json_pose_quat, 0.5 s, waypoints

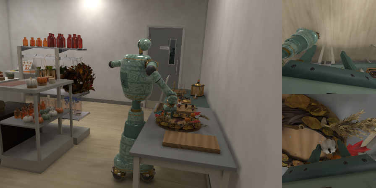R 28 -551 87, 6 25 -97, -96 26 1, 52. L 195 500 324, 0 0 -100, 83 55 0, 80. Base. Camera -1072 -1949 683, 49 85 -22, 87 -49 4
{"right": {"position": [0.028, -0.551, 0.087], "rotation": [0.101, -0.601, 0.788, 0.081], "gripper": 0.052}, "left": {"position": [0.195, 0.500, 0.324], "rotation": [0.001, 0.473, 0.881, -0.001], "gripper": 0.080}, "base": [0.000, 0.000, 0.000]}

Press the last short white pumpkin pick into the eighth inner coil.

{"right": {"position": [0.044, -0.544, 0.144]}}
